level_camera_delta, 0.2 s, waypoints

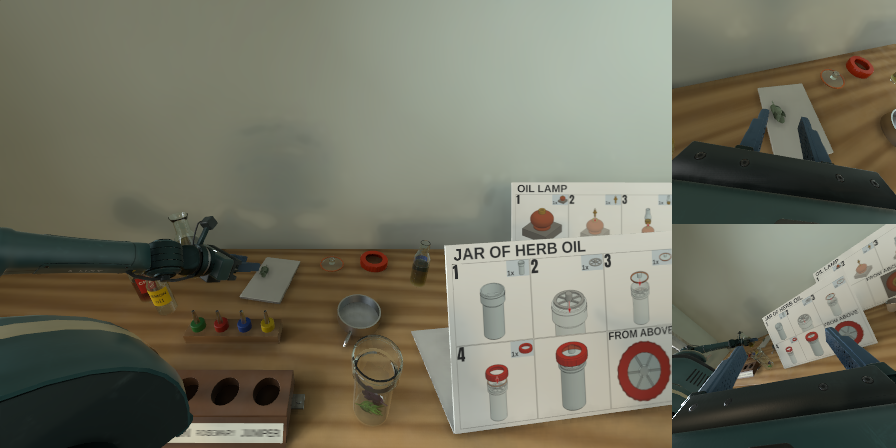R 503 187 -39, -39 7 92, 86 39 34, 110. L -228 420 525, 48 58 66, 81 -1 -58, 42. Base. Head 30 30. Camera 497, 0 50 87, 100 0 0

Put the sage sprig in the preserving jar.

R500500500 L508494506495480503494 B500500500
